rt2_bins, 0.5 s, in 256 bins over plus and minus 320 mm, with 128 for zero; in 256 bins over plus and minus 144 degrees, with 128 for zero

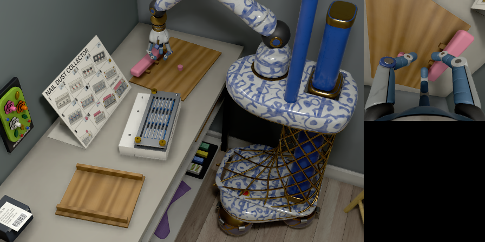R 565 1 117, 1 -1 -100, 98 -20 1, 35, tips 0 -26 146, 22 12 146, -22 13 146. Base. Camera -219 1583 1462, 28 -65 -71, -92 -39 -1

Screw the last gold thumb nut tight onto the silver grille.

0 140 91 125 128 129 168 191 128 128 128 128 128 128 128 128 128 128 128 128
